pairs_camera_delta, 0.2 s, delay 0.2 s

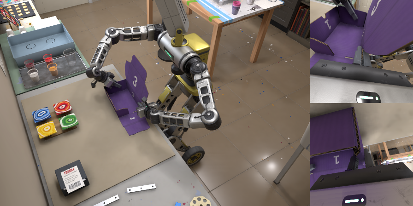R -229 -114 1680, 59 29 76, -47 -64 61, 18. L -85 6 1567, -44 -32 84, 89 -31 34, 3. Base. Camera 1196, 0 -69 -72

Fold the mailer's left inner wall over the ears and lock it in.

R: position x=+1 y=+1 z=+1 rotation rx=-0.1 ry=+0.1 rz=-0.2 grip=-12 | L: position x=-1 y=+1 z=+0 rotation rx=+0.1 ry=-0.4 rz=-0.7 grip=-3 | base forward=+0 left=+0 turn_left=+0.0
